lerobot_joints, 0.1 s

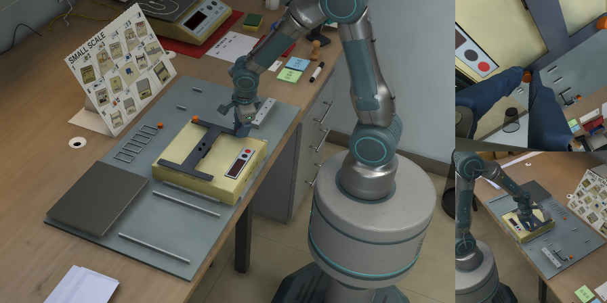R joints -3 14 132 -22 28 159, 448 -25 99, 14 -17 -97, 65 -72 22, 16. Torso joints 69. Base. Camera -149 1273 1259, 33 -67 -66, -89 -45 1
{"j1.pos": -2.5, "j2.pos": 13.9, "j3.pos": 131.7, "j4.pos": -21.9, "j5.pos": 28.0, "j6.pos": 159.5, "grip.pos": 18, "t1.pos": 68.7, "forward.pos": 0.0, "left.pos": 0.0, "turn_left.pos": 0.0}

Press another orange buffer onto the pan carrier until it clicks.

{"j1.pos": -2.6, "j2.pos": 14.2, "j3.pos": 131.9, "j4.pos": -22.3, "j5.pos": 27.5, "j6.pos": 160.0, "grip.pos": 0, "t1.pos": 68.7, "forward.pos": 0.0, "left.pos": -0.1, "turn_left.pos": 0.0}
